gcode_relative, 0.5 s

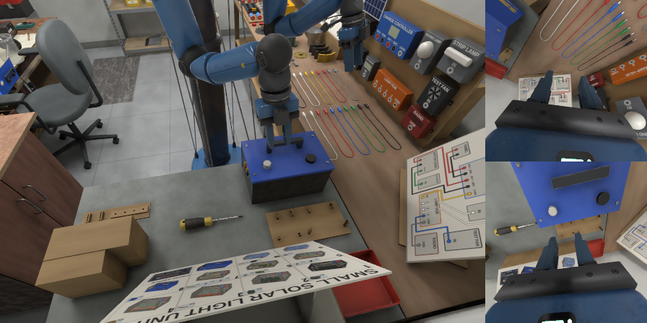R 557 -138 279, 18 4 -98, 40 91 11, 34. L 456 282 317, 37 7 -93, -17 99 0, 50. Base. Camera 871 -472 726, -53 37 -76, 58 82 -1

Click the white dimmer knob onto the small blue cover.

T1 G91 G1 X2.3 Y0.3 Z1.1 A0.2 B-1.1 C0.0 S59.9
